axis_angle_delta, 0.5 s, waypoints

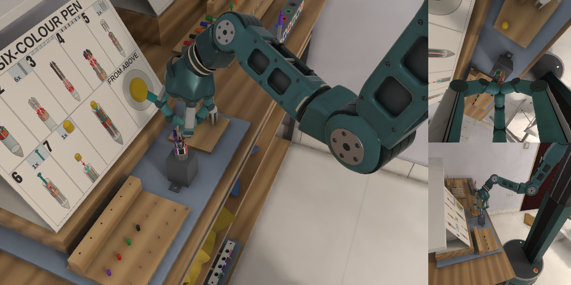R 482 -99 148, 8 16 -98, -99 -6 -9, 2, tips 0 -9 136, 8 5 137, -8 4 137. Base. Camera 146 419 760, 32 -61 -73, -89 -46 0

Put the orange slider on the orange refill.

position: 0.0 0.0 0.0; rotation: -0.32 0.79 0.52 0.5; gripper: 0.7; thumb: 0.0 -0.3 0.1; index: 0.3 0.2 0.0; middle: -0.3 0.2 0.0
base: 0.0 0.0 0.1
